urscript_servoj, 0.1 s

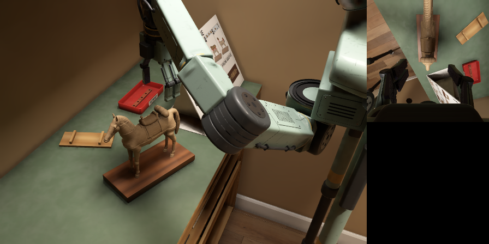R joints -73 117 62 104 55 107 68, 611 76 284, 0 0 -100, 93 -38 0, 91. Torso joints 607. Base. Camera 228 809 792, 31 -74 -60, -91 -41 2
servoj([-1.2748, 2.0447, 1.0752, 1.8233, 0.9609, 1.8680, 1.1925])
rq_move(61)
set_torso([0.607])
set_base([0.000, 0.000, 0.0000])

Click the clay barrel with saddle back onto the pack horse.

servoj([-1.2197, 2.0626, 1.0152, 1.7824, 0.9232, 1.9367, 1.1277])
rq_move(42)
set_base([0.000, 0.000, 0.0001])
